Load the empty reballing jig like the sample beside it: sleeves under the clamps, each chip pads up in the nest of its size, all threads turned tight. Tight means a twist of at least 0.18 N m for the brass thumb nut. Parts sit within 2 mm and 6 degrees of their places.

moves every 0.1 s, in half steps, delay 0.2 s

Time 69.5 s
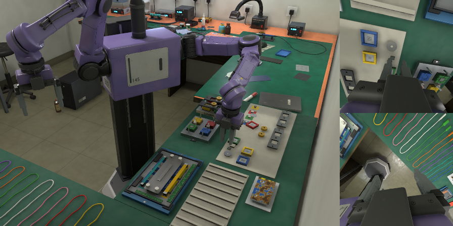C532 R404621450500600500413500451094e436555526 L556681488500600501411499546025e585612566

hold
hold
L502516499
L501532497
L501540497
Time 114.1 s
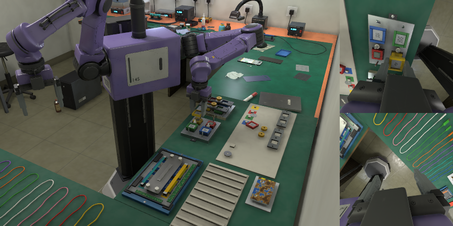C532 R404621450500600500413500451094e437555526 L530675531500600500411500546040e591606586

L500530500
L500540500
L500540500
L500532500
L500524500
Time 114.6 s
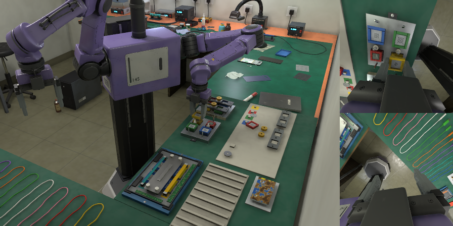C532 R404621450500600500413500451094e437555526 L530679531500600500411500546040e591607585

hold
hold
hold
hold
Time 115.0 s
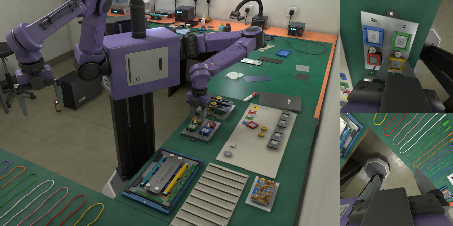C532 R404620450500600500413500451094e437555526 L530683531500600500411500546040e592609584

L500500500500500500510
L500500500500500500506
hold
hold
L501486502500498500500
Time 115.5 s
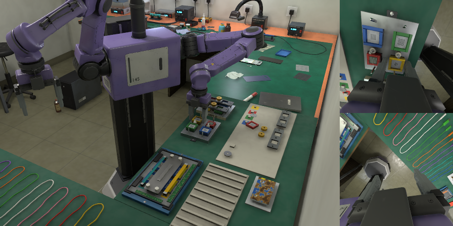C532 R404621450500600500413500451094e437555526 L530684531500600500411500546050e592609584

L503460501e497486510
L525440499500484500505e502480535
L563438498500462500500e506488564
L603454496500440500500e512502589
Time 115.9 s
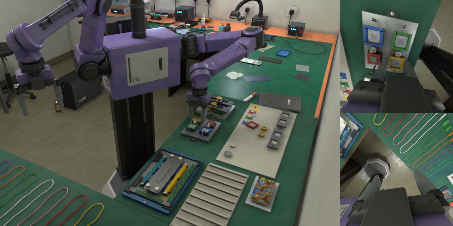C532 R404621450500600500413500451094e437555526 L530682531500600500411500546046e592608585

L628476495500428500500e509514595
L641496495502422499500e508526586
L645508494502420499500
L647512495502420499500
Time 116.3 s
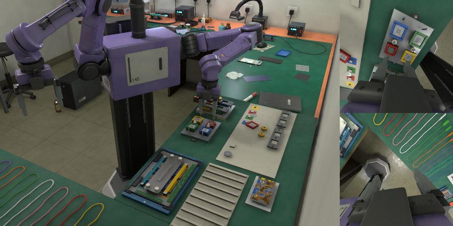C532 R403621450500600500413500451094e436554526 L542673530500600500402500522046e593607597

L647516495501420497500
L645518495499422498500
L641522495499424498500
L624526495499432498500
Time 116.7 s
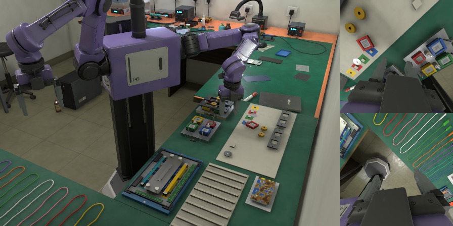C532 R404621450500600500413500451094e436554526 L565675529499600500402499478051e593612608

L597534496501442497500
L563532498501458497500
L534522500
L515510499
